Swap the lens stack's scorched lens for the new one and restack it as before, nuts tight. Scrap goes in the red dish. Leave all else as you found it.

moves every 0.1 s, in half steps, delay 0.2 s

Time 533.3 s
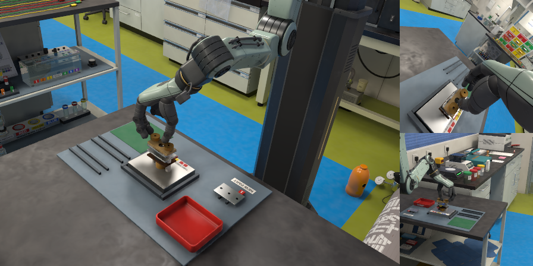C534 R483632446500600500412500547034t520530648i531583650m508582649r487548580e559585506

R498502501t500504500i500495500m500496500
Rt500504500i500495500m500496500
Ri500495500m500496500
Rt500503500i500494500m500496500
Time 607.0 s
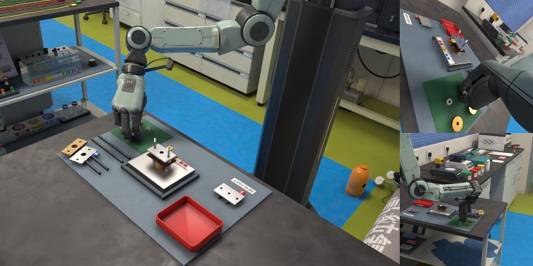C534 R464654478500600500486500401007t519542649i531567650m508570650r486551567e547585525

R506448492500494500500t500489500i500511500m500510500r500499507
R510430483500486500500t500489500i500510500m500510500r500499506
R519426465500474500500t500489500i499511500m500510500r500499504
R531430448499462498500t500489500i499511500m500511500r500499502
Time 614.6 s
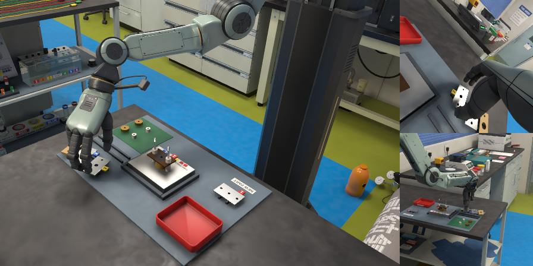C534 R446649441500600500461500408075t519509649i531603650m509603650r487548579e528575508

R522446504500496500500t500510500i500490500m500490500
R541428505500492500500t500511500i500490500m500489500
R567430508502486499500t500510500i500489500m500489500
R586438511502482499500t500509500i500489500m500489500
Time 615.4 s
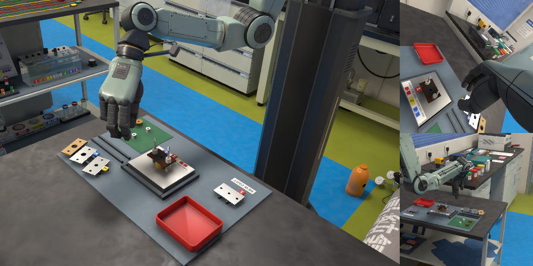C534 R465628444499600500474499404033t519529649i531581650m509580650r487548579e544583514

R547524505501490498500t500502499i499497499m500497499
R517534501t500501500i500499500m500499500
R502538499499498498500t500501500
R500540500i500501500
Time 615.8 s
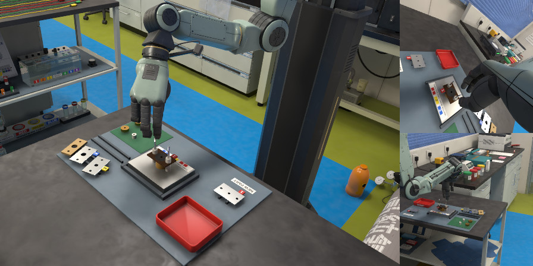C534 R482628446499600500485500401022t519535649i531576650m509576650r487548579e555586519

R500538500
R500536500
R500528500
R500520500
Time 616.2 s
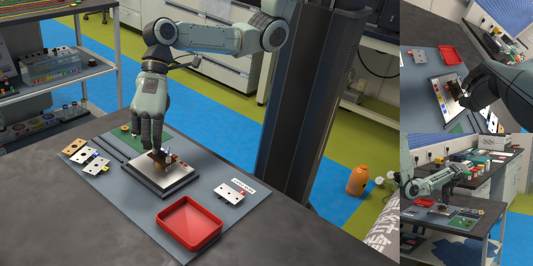C534 R482638446500600500486500401021t520536649i531576650m509576650r487548579e556586519

R500512500
hold
hold
R502502501t500501500m500498500
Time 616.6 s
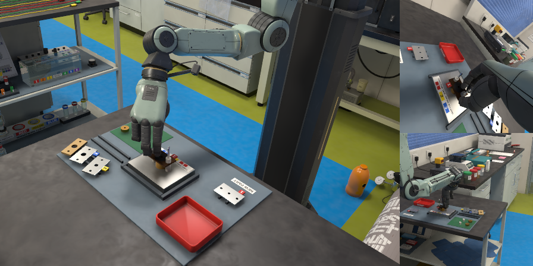C534 R482642446500600500486500401021t520536649i531576650m509576650r487548579e556586520

R502504501t500505500i500496500m500495500
Rm500494500
Rt500505500i500495500m500494500
Rt500505500i500495500m500494500
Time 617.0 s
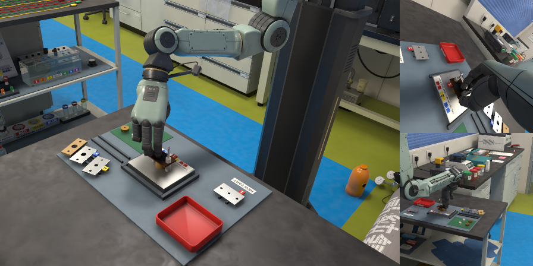C534 R483642446500600500486500401016t520538649i531574650m509573650r487548579e557587520

Rt500504500i500495500m500499500
Rt500505500i500495500
Rt499500500i500495500
Rt500502499i500499500m499497499
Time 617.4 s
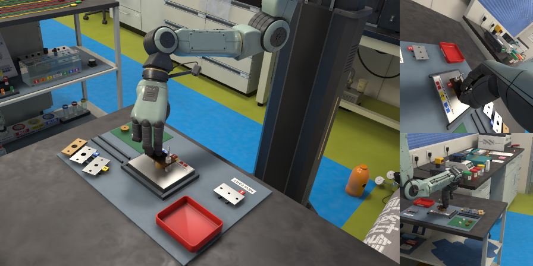C534 R483642446500600500486500401007t520543649i531569650m509568651r487548579e557586520

Rt500506498i499498499m499494498r500500499
Rt501508498r500500496
Rt501508498i499498499
R500500500t500506498r500500496
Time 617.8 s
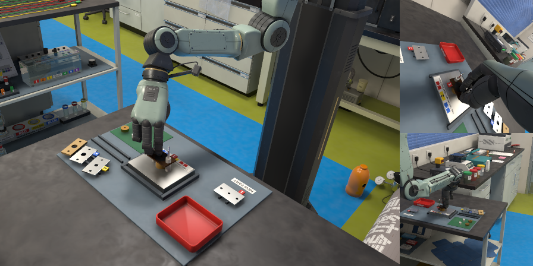C534 R483642446500600500486500401004t520544649i531567650m508568650r487548579e557586520

R500498500r500500497
R500486500i500497499r500500497
R500470500r500501497
R500456500
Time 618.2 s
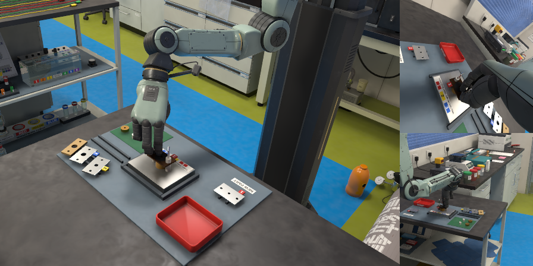C534 R483642446500600500486500401004t520545648i530567650m508567650r487549574e557586520

R500448500
R500444500r500501499
R499446504
R498464532i499497499r500501499
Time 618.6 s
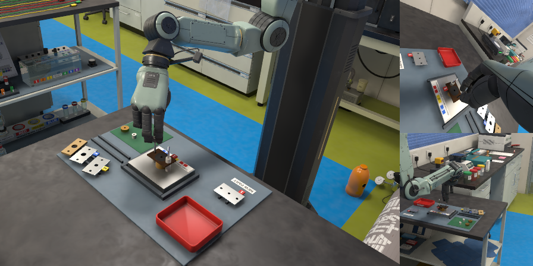C534 R483633446500600500486500401003t520545648i531567650m508567650r487550571e556586520

R499488563t500507498r500501498
R497514586t500508498i499496498m500495498
R496534597r500501498
R499554594
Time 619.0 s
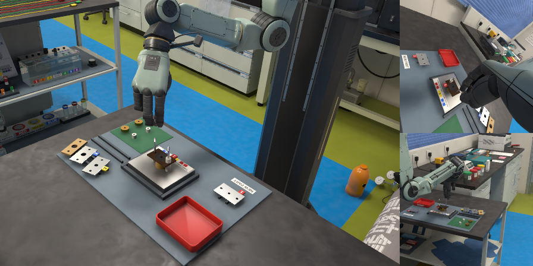C534 R482626456499600500486499401003t520545648i531567650m508567650r487551569e557587521

R498568584t499508498
R497576565
R498578546t499507498i499497499m500496498
R499566525t500508497
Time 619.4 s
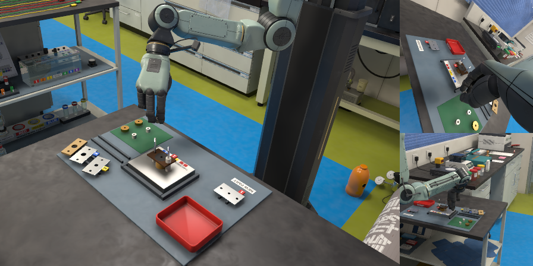C534 R482638475500600499486499401003t520545649i531566649m508567650r487552568e563588527

R501552510
R501536504m500495498
R501524502t499506498m500496498
R500510500t499505499
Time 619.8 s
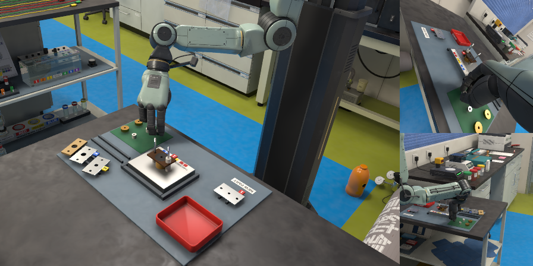C534 R482652480500600500486500401003t520545648i531567649m508568650r487552568e565588528

Ri500498500m500496499r500499501
Rm500497499
hold
Rt500504499r500500501
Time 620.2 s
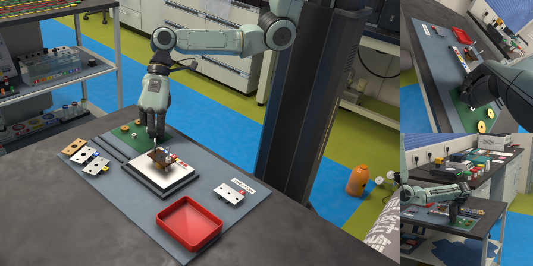C534 R482654480500600500486500401004t520544649i531567650m508568650r487551568e565588528

R500502500t500501500i500499500m500499500r500501500
Rt500499500i500501500m500501500r500500499
Rr500500499
R500500500t500499500i500502500m500501500
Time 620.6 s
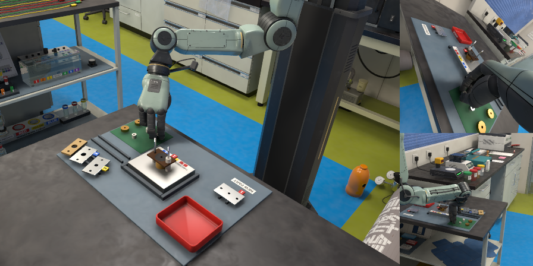C534 R482654480500600500486500401004t520544649i531567650m508568651r487551569e565588528

Rt500499500m500501500
Rt500497500i500503500m500503500
Rt500493499i500507499m500508499r500499503
R500498500t500493500i500507500r500499506
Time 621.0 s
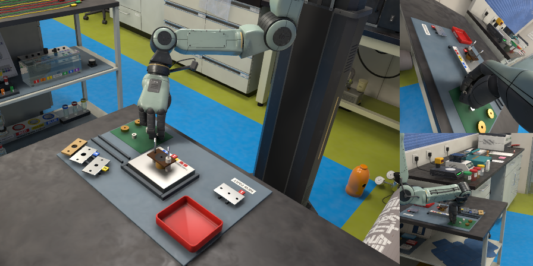C534 R482654480500600500486500401008t520542649i531569650m508570651r487551568e565588528

R500486500t500496500m500504500r500499506
R499472498r500499506
R503448489r500499505
R508426475r500499504
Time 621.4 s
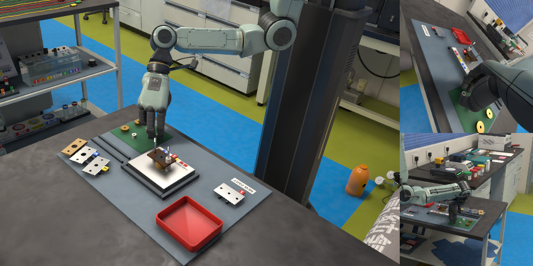C534 R482653480500600500486500401021t520536649i531576650m508577650r487550574e565588528

R511418451
R517422427
R520434409r500500501
R523450398499500498500
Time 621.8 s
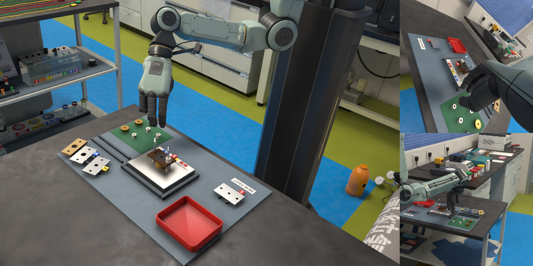C534 R483638474499600500486500401021t520536649i531576650m508577650r487549579e565588528

R524464394
R525478395
R521498411
R516516431
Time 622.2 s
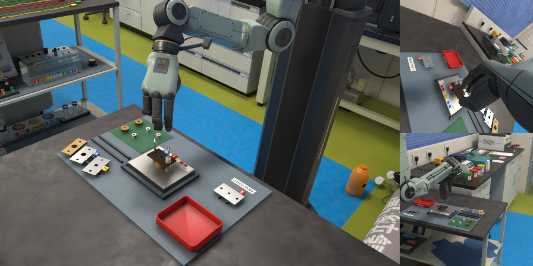C534 R489626450500600501486501401021t520536649i531576650m508577650r487549580e561588523

R508528462
R502536491
R499540502
R499538502
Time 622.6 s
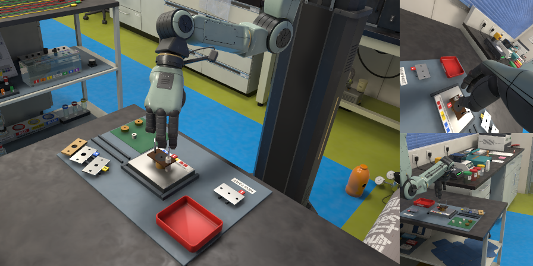C534 R492630437500600501486501401021t520536649i531576650m508577650r487549580e559587518

R501538502
R500536500
R500528500
R500520500
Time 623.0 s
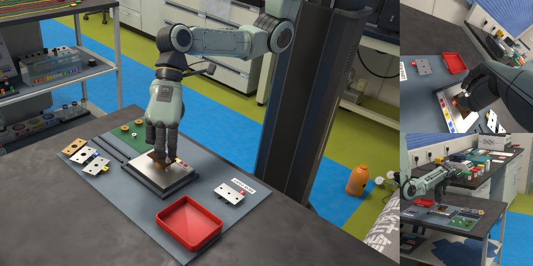C534 R492638438501600500486500401021t520536649i531576650m508577650r487549580e560587519

hold
hold
hold
hold
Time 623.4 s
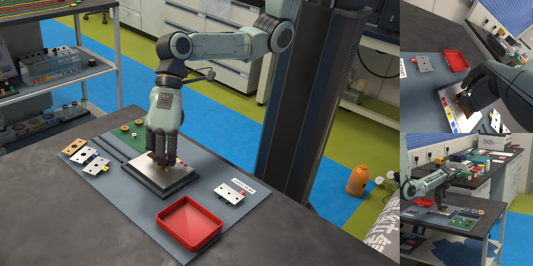C534 R492642438500600500486500401021t520536649i531576650m508577650r487549580e560587519

R501502502t500504500i500496500m500495500
R501504502t500505500i500494500m500494500
R500504500t500505500i499494500m500494500
Rt500505500i499494500m500494500
Rt500505500i500494500m500494500
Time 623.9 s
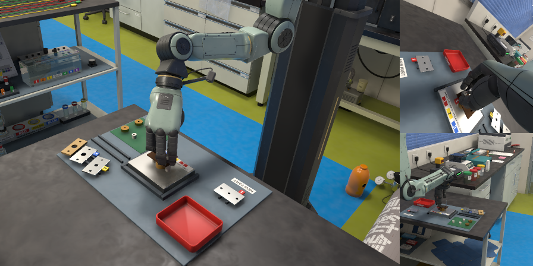C534 R492642438500600500486500401015t520539649i531573650m508573650r487549580e560587519

Rt500505500i500494500m500498499
Rt500502499i500498499m500498498
Rt500506498i499498499m499496498r500500498
Rr500500496
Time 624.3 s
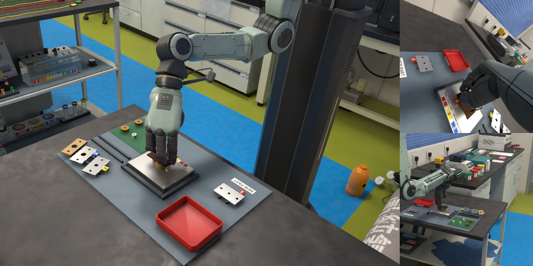C534 R492642438500600500486500401005t520543649i531566651m509568651r487549580e560587519

Ri499498499
Ri499497499r500500496
Rr500500497
Rr500500497
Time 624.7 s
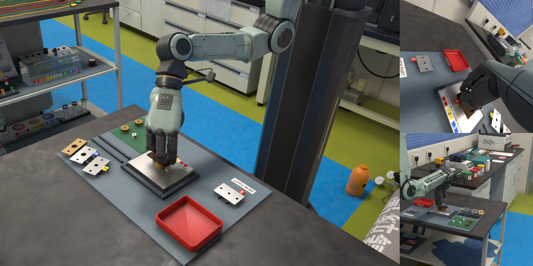C534 R492642438500600500486500401004t520544649i531566650m508567650r487549576e560587519

R500498500r500501497
R500484500
R500468500
R500454500t501506498i500496499m500496499r500501499
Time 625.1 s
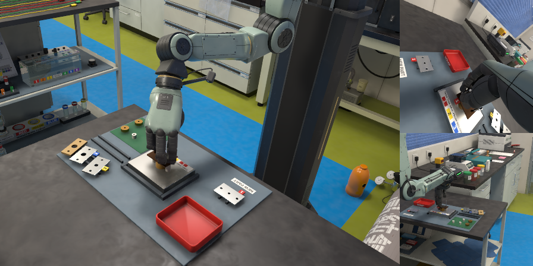C534 R492642438500600500486500401004t520544649i530566650m508567650r487549572e560587519

R500446500
R500442500
R495444505
R482462532
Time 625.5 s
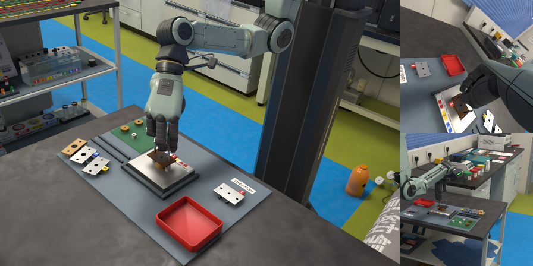C534 R492633438500600500486500401003t520544648i531566650m508567650r487550571e560587519

R465484562t500507498m500496498r500500499
R452512582t500508498i499496498r500501498
R446534590
R450552587r500501498
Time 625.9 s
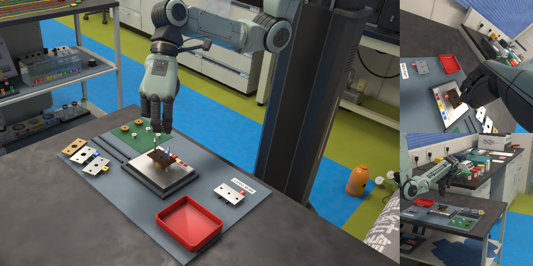C534 R488624445500600500486500401002t520544648i531565650m508567650r487551570e558587520

R454564579
R464578564
R472582547
R483572528
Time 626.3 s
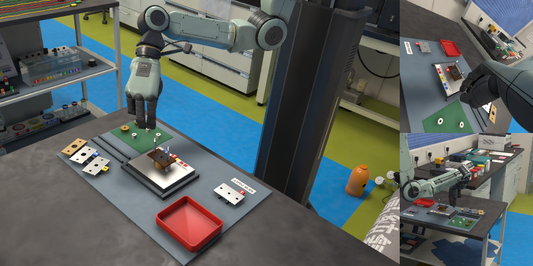C534 R476637465501600499486499401002t520545649i531565650m508567650r487552568e556587523

R493556512
R499540504
R502524499
R502510499t501507498i499497499
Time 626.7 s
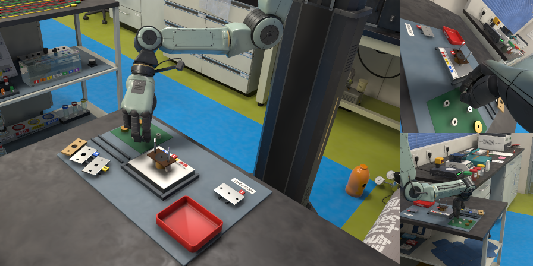C534 R472652471501600500486500401002t520545649i531565650m508567650r487552568e554586524

Rt501506498i499498499r500500501
R500500500r500499501
Rr500499502
Rt500504499m500498499r500500501
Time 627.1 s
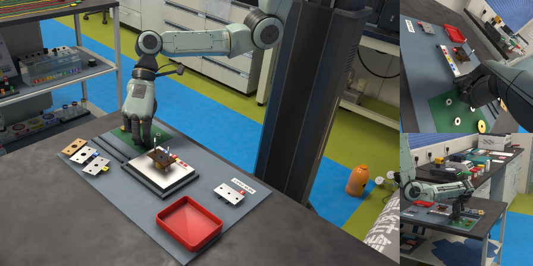C534 R473654471500600500486500401002t520545649i531565650m508567650r487552568e554586524

Rt500501500i500499500m500499500r500501500
R500502500t500499500i500501500m500501500r500501499
hold
R500500500t500499500i500501500m500501500
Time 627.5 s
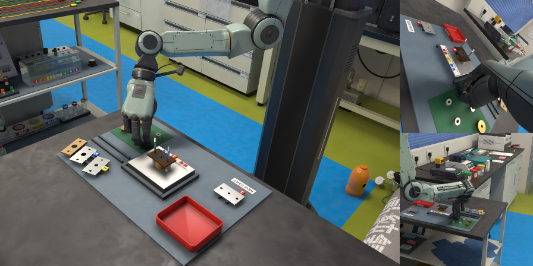C534 R472654471500600500486500401004t520544649i531566650m508567651r487552569e554586524

Ri500501500m500501500
Rt500497500i500503500m500504500
Rt500493500i500508500m500509500r500498503
R500496500t500489500i500511500m500511500r500498506
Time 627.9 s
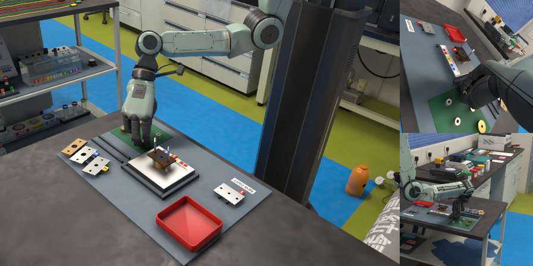C534 R472654471500600500486500401007t520542649i531568650m508568650r487552568e554586524

R500482500t500489500i500512500m500510500r500499506
R502464499t500490500i500511500m500510499r500499506
R504442493500492500500t500490500i500510500m500510499r500498505
R509426481500482500500t500489500i500510500m500510500r500499504
